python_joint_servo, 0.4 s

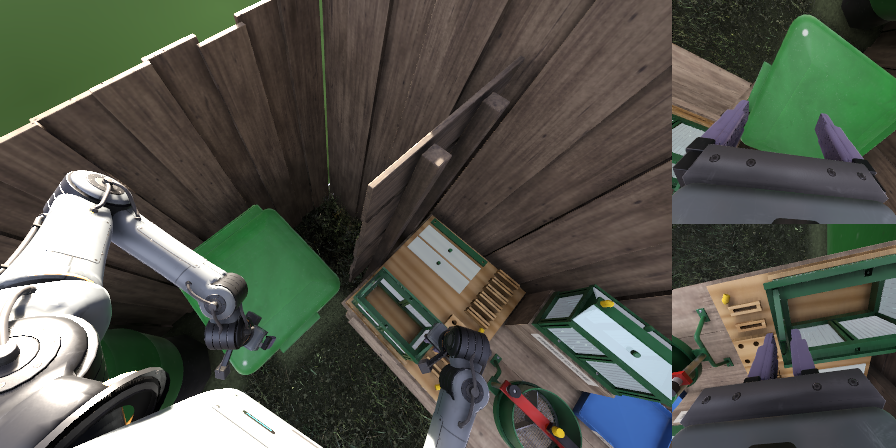R joints -18 -1 1 110 -13 -93 29, 328 -231 199, 0 0 -100, 31 95 0, 22. L joints 51 57 -121 136 -49 -58 152, 110 230 234, 0 0 -100, 0 100 0, 94. Torso joints 760. Base. Camera 211 28 1020, 35 19 -92, 48 -88 0
right.servo_j([-0.307, -0.022, 0.020, 1.928, -0.222, -1.621, 0.513])
right.gripper.move(0.022)
left.servo_j([0.891, 0.996, -2.103, 2.365, -0.853, -1.007, 2.647])
left.gripper.move(0.094)
torso.move(0.760)
base.move(0.000, 0.000, 0.000)

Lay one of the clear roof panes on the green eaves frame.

right.servo_j([-0.308, -0.026, 0.022, 1.944, -0.222, -1.636, 0.510])
right.gripper.move(0.024)
